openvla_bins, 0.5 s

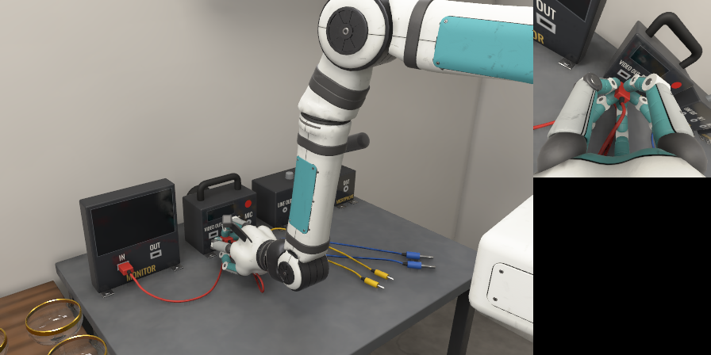R -85 137 1035, -59 -6 81, 80 9 59, 11, tips 0 -18 146, 15 -4 144, 7 12 145, -5 7 141, -9 -4 140. Base. Camera 573, 1 -92 -38

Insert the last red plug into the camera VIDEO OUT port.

128 129 130 128 128 128 0 128 128 128 128 128 128 128 128 128 128 128 128 128 128 128 128 128 128
